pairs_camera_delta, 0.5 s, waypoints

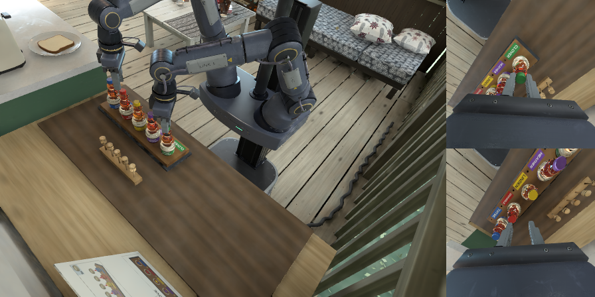R -353 -224 894, -13 64 75, 6 77 -64, 34. L -185 -73 861, -13 64 76, -9 75 -65, 22. Base. Camera 1577, 13 -64 -75

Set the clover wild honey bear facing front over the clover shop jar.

L: position x=+0 y=+1 z=+1 rotation rx=-0.2 ry=+0.0 rz=+0.0 grip=+12 | base forward=+0 left=+0 turn_left=+0.0
